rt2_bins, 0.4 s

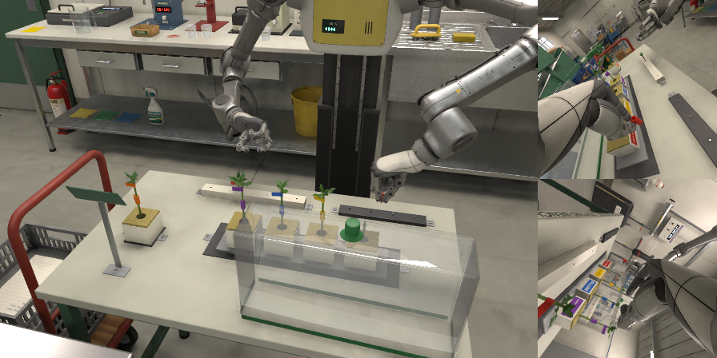R 436 -216 163, 97 18 -15, -17 98 6, 10, tips 17 32 122, 18 69 124, 7 47 80, -11 43 71. L 566 155 147, 0 -10 -100, -12 99 -10, 0, tips 17 -42 134, 18 -56 136, 7 -48 68, -11 -47 60. Base. Camera 1500 142 776, -81 -24 -54, -27 96 -3

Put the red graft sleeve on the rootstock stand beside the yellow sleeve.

0 106 94 75 128 127 128 232 128 128 128 128 128 128 128 128 128 128 128 128 185 111 143 127 128 175 255 128 128 128 128 128 128 128 128 128 128 128 128 128 128 128
